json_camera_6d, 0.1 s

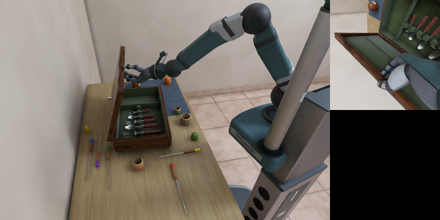R -187 -187 1002, -94 -32 -8, -27 59 76, 16, tips 14 31 124, 20 63 125, 4 60 125. Base. Camera 842, 0 -78 -63
{"arm": {"position": [-0.187, -0.187, 1.002], "rotation": [0.196, -0.737, 0.647, -0.271, 0.593, 0.758], "gripper": 0.016, "thumb": [0.014, 0.031, 0.124], "index": [0.020, 0.063, 0.125], "middle": [0.004, 0.060, 0.125]}, "base": [0.000, 0.000, 0.000]}

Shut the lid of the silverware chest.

{"arm": {"position": [-0.187, -0.188, 1.003], "rotation": [0.198, -0.738, 0.645, -0.271, 0.592, 0.759], "gripper": 0.033, "thumb": [0.010, 0.017, 0.125], "index": [0.018, 0.070, 0.126], "middle": [0.005, 0.067, 0.127]}, "base": [0.000, 0.000, 0.000]}
